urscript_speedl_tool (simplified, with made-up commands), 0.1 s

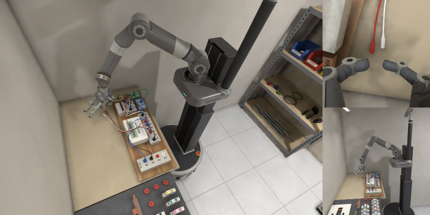R -305 1029 829, -11 99 -6, -70 -12 -71, 25, tips 0 -25 158, 30 125 156, 0 23 160, -30 125 157. Base. Camera 1952, 8 76 64, 99 -11 0

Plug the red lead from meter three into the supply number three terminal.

speedl(in_tool([0.000, -0.005, 0.024, 0.00, 0.00, 0.00]), a=5)
rq_move(213)
set_thumb([0.000, 0.000, 0.000])
set_index([0.000, 0.000, 0.000])
set_middle([0.000, 0.000, 0.000])
set_ring([0.000, 0.000, 0.000])
set_base([0.000, 0.000, 0.00])
